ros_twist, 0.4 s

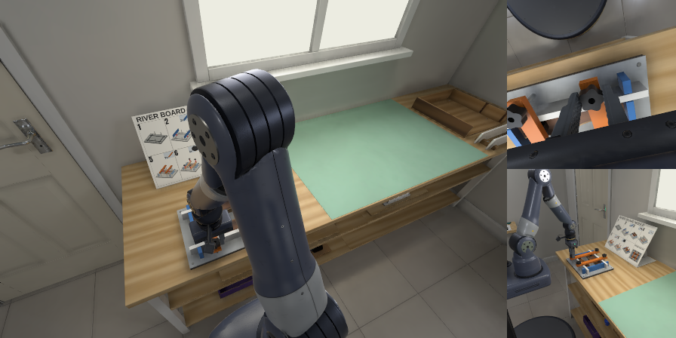R 373 83 859, 0 0 -100, 1 100 0, 31. Base. Camera 14 120 1524, 64 -30 -71, -42 -91 0

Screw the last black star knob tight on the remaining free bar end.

twist: {linear: {x: 0.000, y: 0.001, z: 0.000}, angular: {x: 0.00, y: 0.00, z: -2.02}}
gripper: {position: 0.000}
cmd_vel: {linear: {x: 0.000, y: 0.000}, angular: {z: 0.000}}
